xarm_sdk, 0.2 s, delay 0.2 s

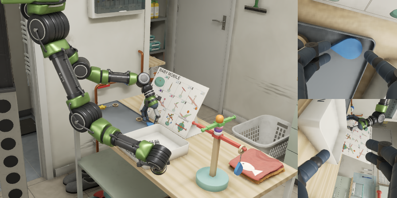R 460 -432 135, 31 93 -18, -8 22 97, 58, tips 0 -38 145, 12 37 147, -12 37 146. L 638 24 40, 0 0 -100, 38 -92 0, 54, tips 0 36 146, 12 -35 147, -12 -35 146. Base. Camera -105 -1625 964, 37 84 -40, 92 -39 3
right.set_servo_cartesian([460.4, -432.0, 135.2, 100.7, 8.4, 163.1])
right.set_gripper_position(389)
right.move_thumb(0.0, -37.5, 145.2)
right.move_index(11.5, 37.3, 146.7)
right.move_middle(-11.5, 37.1, 146.3)
left.set_servo_cartesian([638.3, 24.0, 39.9, 179.8, -0.2, 22.4])
left.set_gripper_position(363)
left.move_thumb(0.0, 36.2, 145.5)
left.move_index(11.5, -34.5, 146.8)
left.move_middle(-11.5, -34.8, 146.4)
base.move(0.0, 0.0, 0.0)

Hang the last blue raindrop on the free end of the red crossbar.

right.set_servo_cartesian([460.3, -431.9, 135.4, 100.7, 8.4, 163.1])
right.set_gripper_position(390)
right.move_thumb(0.0, -37.8, 145.2)
right.move_index(11.5, 37.3, 146.8)
left.set_servo_cartesian([638.8, 21.0, 22.9, 179.8, -0.1, 22.3])
left.move_thumb(0.0, 36.4, 145.5)
left.move_index(11.5, -34.6, 146.8)
left.move_middle(-11.5, -35.3, 147.1)
